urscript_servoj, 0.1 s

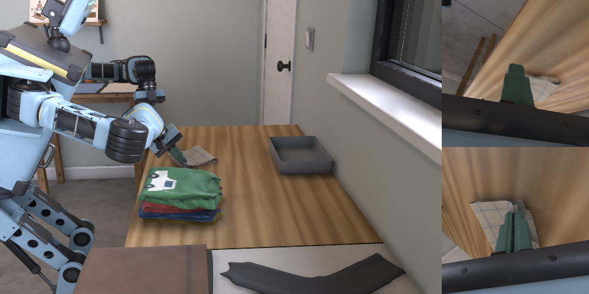R joints 107 40 -94 126 -142 77 -10, 503 -108 31, 58 14 -80, -78 -18 -59, 2. L joints 101 48 -69 129 -96 79 2, 418 115 100, 9 -39 -92, 97 25 -1, 0. Torso joints 364. Base. Camera 392 -1480 602, 17 92 -36, 98 -18 0
servoj([1.8673, 0.6921, -1.6487, 2.1970, -2.4725, 1.3402, -0.1727]) # right
rq_move(251) # right
servoj([1.7627, 0.8456, -1.2015, 2.2460, -1.6744, 1.3846, 0.0288]) # left
rq_move(255) # left
set_torso([0.364])
set_base([0.000, 0.000, 0.0000])

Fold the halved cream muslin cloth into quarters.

servoj([1.8579, 0.6930, -1.6556, 2.2047, -2.4950, 1.3434, -0.1632]) # right
rq_move(252) # right
rq_move(254) # left
